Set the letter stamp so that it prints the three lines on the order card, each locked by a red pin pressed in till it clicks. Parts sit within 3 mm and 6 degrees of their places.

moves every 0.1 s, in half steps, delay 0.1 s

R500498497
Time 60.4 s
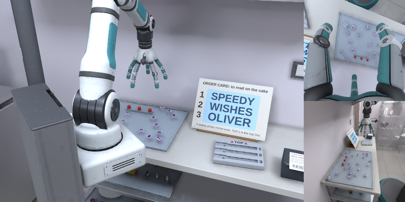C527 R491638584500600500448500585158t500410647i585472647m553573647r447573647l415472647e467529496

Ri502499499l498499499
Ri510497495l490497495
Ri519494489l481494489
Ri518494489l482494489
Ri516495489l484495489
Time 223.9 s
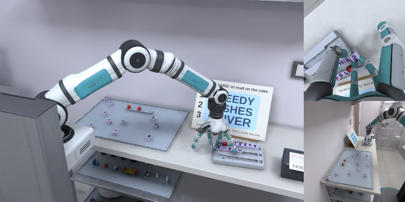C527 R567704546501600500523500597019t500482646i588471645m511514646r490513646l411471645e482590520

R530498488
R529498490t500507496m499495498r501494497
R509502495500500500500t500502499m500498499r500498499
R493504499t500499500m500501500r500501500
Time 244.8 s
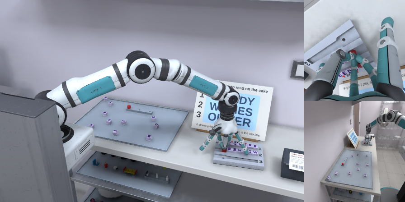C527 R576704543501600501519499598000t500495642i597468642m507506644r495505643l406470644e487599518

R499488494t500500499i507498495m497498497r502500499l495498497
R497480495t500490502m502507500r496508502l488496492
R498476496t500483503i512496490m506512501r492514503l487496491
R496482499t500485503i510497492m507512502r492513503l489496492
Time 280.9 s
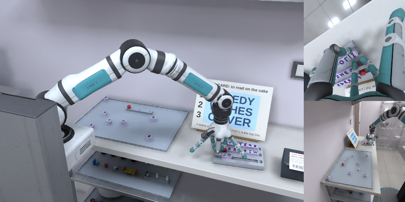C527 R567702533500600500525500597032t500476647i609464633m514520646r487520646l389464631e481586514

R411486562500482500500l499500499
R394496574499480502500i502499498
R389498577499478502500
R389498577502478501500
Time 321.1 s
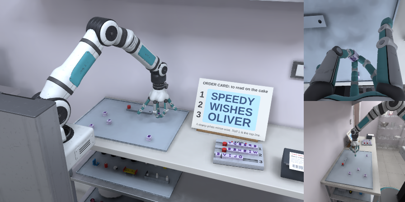C527 R507698607500600500527500404018t500483646i596469643m509514646r491515646l400468640e452573546

R569498402500420500500l501500501
R569498402500420500500l503500501
R568498403498420499500l503501502
R568498403498420499500
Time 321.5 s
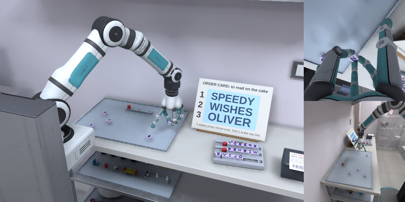C527 R524698583500600501581501442018t500483646i595469643m509514646r490515646l403468641e461572534

R568498403500420500500l503501502
R569500402500420500500
R571498400498418499500l501500500
R568498403498416499500
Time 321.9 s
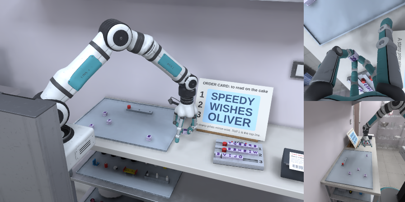C527 R538698565499600501600501490018t500483646i595469643m509514646r490515646l405469643e466573527

R563498409501416498500m496490495r505488494l501500500
R557498417500414500500l503501501
R550498425498410499500
R541502440498410499500l503501502
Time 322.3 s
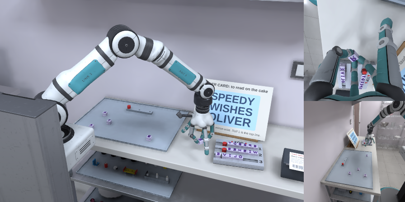C527 R552698545499600501586500551018t500483646i595469643m509514646r490514646l407469643e473576519

R529508454500412497500
R518516471500426497500
R509524482500446500500
R503522493500468500500m497490495r505488493l500500499
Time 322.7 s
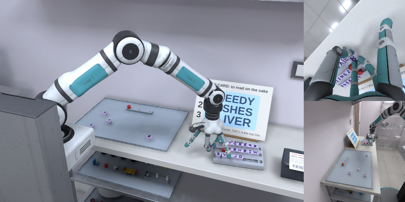C527 R559700535500600500540500592018t500483646i595469643m509514646r490514646l410470645e477580514

R498514496498486499500
R497504497t500510494m498491496r503489494
R497500500t500508496i504498497m499493497r502491495l501501500
R497500500
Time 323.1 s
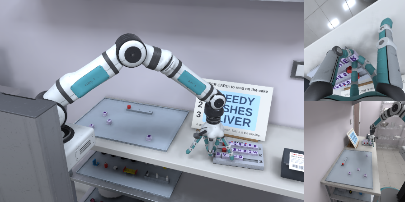C527 R560704534500600500525500597018t500483646i595469643m509513646r490514646l410471644e479582514

hold
Rt500509495
hold
hold
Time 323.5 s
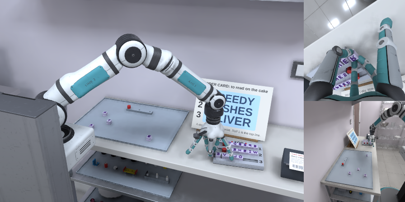C527 R560704534500600500526500597018t500482646i595469643m509513646r490514646l411471645e479583514

hold
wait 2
R496496499
hold
hold
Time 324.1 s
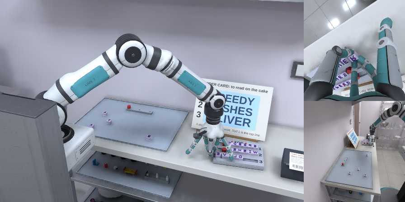C527 R560704534500600500526500597018t500482646i595469643m509513646r490514646l411471645e479582514

hold
R507498501499502494500
R517500498499506489500
R524500496
R526498493
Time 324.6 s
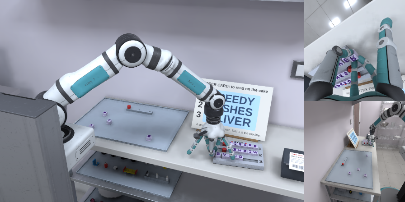C527 R562704534504600499528500596018t500482646i595469643m509513646r490514646l411471645e479582515

R525498492m500493497
R522498492t500507497i503499498m500495498r501493497
R511500496500500503500t500502499i501500499m500498499r500498499
R500502500502500507500t500499500i501500500m500501500r500501500
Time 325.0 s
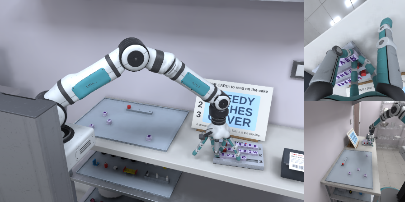C527 R568704533505600499528500596018t500482646i595469643m510513646r490514646l411471645e481586514

R496502499r499501500
R495502496502500504500t500500499i502499499m501501500r499501500
Rt500499500m501501500r499501500
Rt500497500i503499498m503504500r497503500l496499498
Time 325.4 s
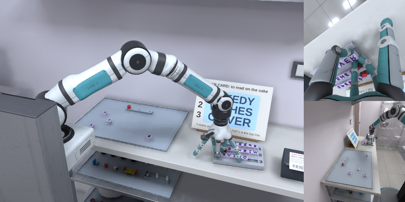C527 R568705533500600500528500596021t500480646i596469643m510515646r490515646l411471645e483589514

R498496499t500496500m503504500r497503500
Ri507498495m503503500l490497495
Rt500499500i512496491l486495492
Ri509497493r499501500l488496492
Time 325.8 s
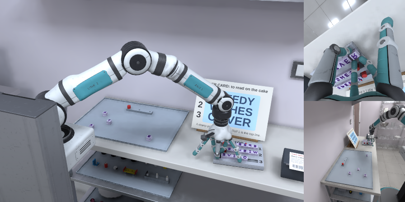C527 R568705533500600500528500596030t500476646i598468641m513518646r487518646l404469641e483589514

Ri512497490m501501500l489496492
R494498501i508498493l491497493
R486496501i508498493
R473494504l496499497
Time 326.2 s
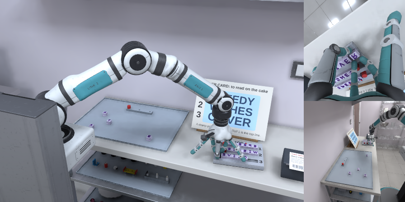C527 R568705533500600500528500596031t500476646i606466635m514519646r486519646l391465633e483589514

R464494507i505498495l498499498
R461494504
R461492497
R470494486i502499498
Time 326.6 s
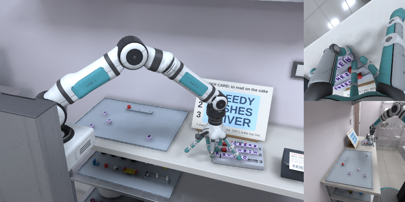C527 R561705534500600500528500596031t500476646i609465633m514519646r486519646l388464630e480584514

R480496476
R495498478
R504498485i504499496
R519498489
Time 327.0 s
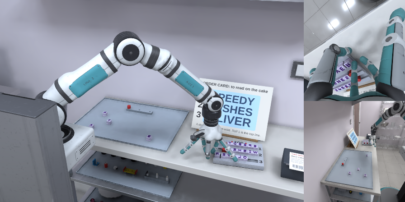C527 R557704530500600500528500596031t500476646i609464633m514519646r486519646l387463629e478580512

R529498490
R534498489
R534498489
R532498490
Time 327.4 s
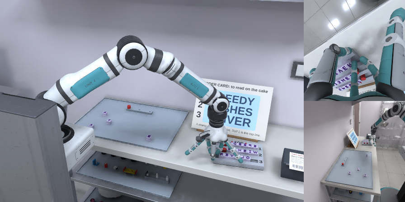C527 R563704528500600500528500596031t500476646i609465632m514519646r486519646l387463629e481584511

R529496490
R519496492
R508498496
hold
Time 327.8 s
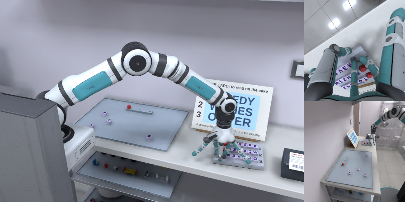C527 R570704526500600500528500596031t500476646i609465632m514519646r486519646l387463629e484589511

Rr499501501
hold
hold
hold
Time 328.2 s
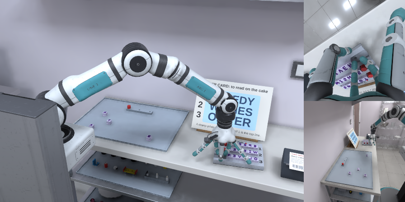C527 R570704526500600500528500596031t500476646i609465632m514519646r487519646l387463629e484589511

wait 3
Rr498500501
R498496499
R498490499
R496482502
R487474513
R472472529498498499500r500500499
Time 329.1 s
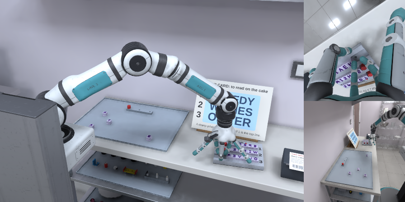C527 R570703527500600500528500596032t500476646i609465632m514519646r485519647l387463629e483588511

R449480557498494499500r501500499
R429490579500494497500
R416496594500494497500
R410498599500492497500
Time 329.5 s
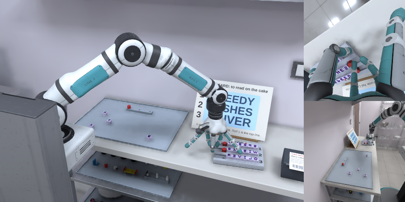C527 R560699538501600500525500597031t500476646i609465632m514519646r486519646l387463629e477580516

R410498602500492497500
R409496604500494497500
R407496602500494497500
R408498601500492500500
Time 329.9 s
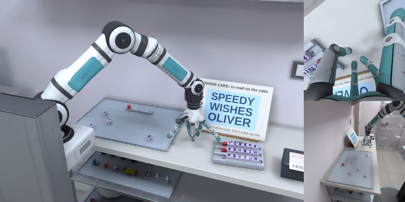C527 R541699560504600499520500598031t500476646i609465632m514519646r486519646l387463629e467573526

R410498602500492500500
R410498602500492497500
R410498602500492497500
R408498601498494499500
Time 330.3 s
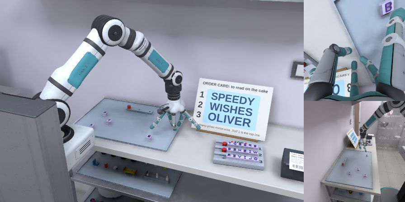C527 R522699583506600498515501599031t500476646i609465632m514519646r486519646l387463629e457570536

R410498602500494500500
R410498602501492498500
R410498602500492497500
R410498602500492497500
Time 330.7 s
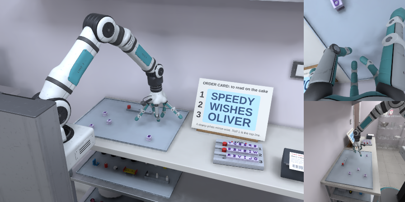C527 R502699605508600498510502600031t500476646i609465632m514519646r486519646l387463629e448570546

R411498600500494497500
R412498599501494498500
R416498594500492500500
R423500589498492499500
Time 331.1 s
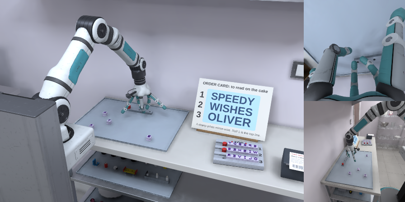C527 R483699627510599497505502600031t500476646i609465632m514519646r486519646l387463629e439574557

R433498577500492497500
R443498564500492497500
R457498547501494498500
R471500533501494498500
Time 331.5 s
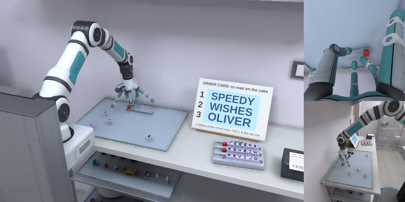C527 R468699645512599496499504600031t500476646i609465632m514519646r486519646l387463629e431581566

R484500520500494500500
R490504510500496500500
hold
R501500498
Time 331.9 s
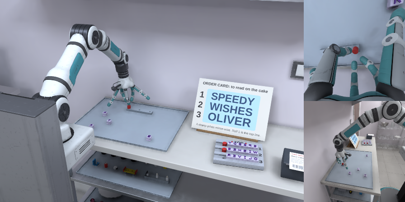C527 R463699650513599497495504600031t500476646i609465632m514519646r486519646l387463629e429584569

R503500497500500500500
hold
hold
hold
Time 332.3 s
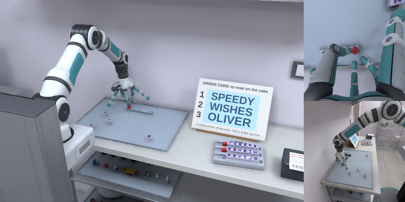C527 R463700650513599496495504600031t500476646i609465632m514519646r486519646l387463629e429585569

hold
hold
hold
R504498495
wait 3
R501502496
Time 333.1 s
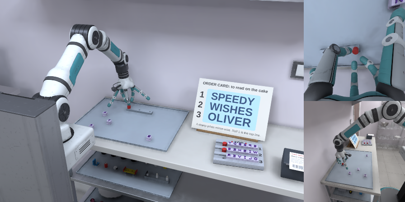C527 R463700650513599496495504600031t500476646i609465632m514519646r486519646l387463629e429585569

R499506494
R499516494
R500522497t500501500m500499500r501499500
R500518497
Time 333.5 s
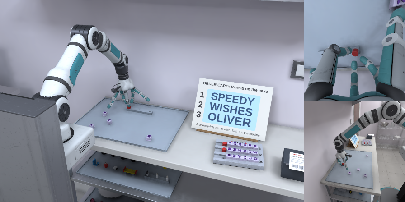C527 R463703650513599496495504600031t500476646i609465632m514519646r486519646l387463629e429585569

R501510498t500506498i501499499m497495498r504495498l504501503
Rt500502500i504499497m499499500r501498500l499500500
Rt500503501m498497501r502497501
R501498496t500502501i503499497r502498501
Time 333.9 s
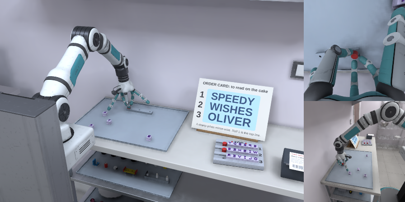C527 R463705650513599496495504600025t500480646i611464631m513517646r488516646l389464630e429587570

Rt500504500m497497500r503497500
Rr501498500
Rt500506497i498501502m496495497r504495497l502501502
Rt500512493i494502505m493490494r507490493l505501505
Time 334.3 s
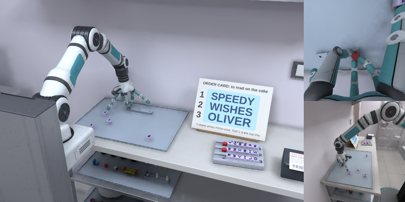C527 R463705650513599496495504600018t500483646i613463629m510515646r490514647l387464629e429587570

R501496498t500516490m491487492r510487491l506502505
R501488498i494502505r509488492l506502505
R504476495i494502505m492489492l506502505
R513460484i494502505l506502505
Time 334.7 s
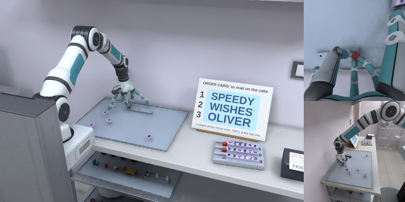C527 R463704650513599497495504600014t500485645i606466635m509513646r491512645l394466635e429586570

R526450467i494502504l506502504
R551462443i494502504l506502504
R571480421i493502504l506502504
R585492407i493502504l507502504
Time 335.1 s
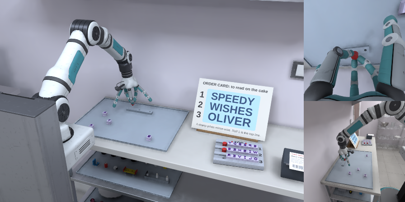C527 R471696641513599497495504600014t500485645i599468640m509513645r491512645l401468640e431579564

R590496401
R591498396i495502503
R591498396i496501502l503501501
R592498399
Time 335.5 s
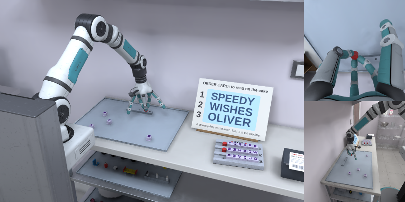C527 R491695620513599497495504600014t500485645i592470644m509513645r491512645l407470643e439572554

R592498399l503501501
R590500398
R590498398
R590498398
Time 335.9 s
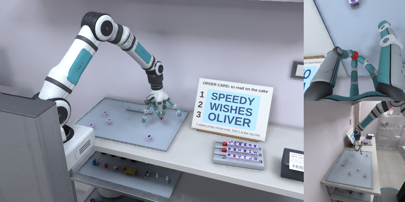C527 R510695598513599497495504600014t500485645i590471645m509513645r491512645l410471645e448568544

R592498399
R592498399
R592498399
R590498398
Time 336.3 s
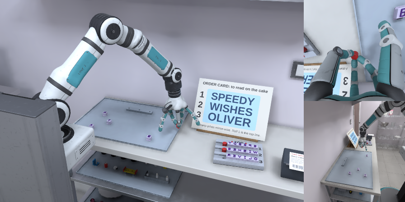C527 R533695574513599497495504600014t500485645i590471645m509513645r491512645l410471645e459569532

R589498400
R589498400
R588498401
R584498406
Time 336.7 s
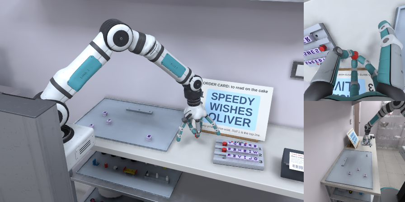C527 R550695555513599497495504600014t500485645i590470645m509513645r491512645l410471645e466572525

R578498414
R566498425
R554498436
R540502450
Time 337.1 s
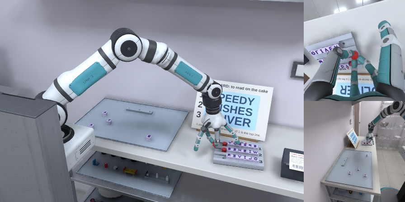C527 R567695538513599497495504600014t500485645i590470645m509513645r491512645l410471645e475578517

R529508464
R516518480
R509524489
R502520494
